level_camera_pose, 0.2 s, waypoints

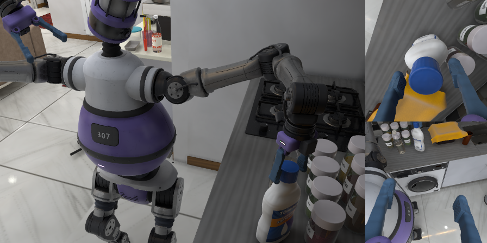R -382 307 846, 70 62 -36, -61 25 -75, 100. L 267 536 587, 0 100 0, 88 0 47, 76. Camera 787, 0 55 84, 100 0 0
R405577462570562464439525425100 L567634397500600500588500547076

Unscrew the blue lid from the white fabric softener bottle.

L567635397500600500588500547036
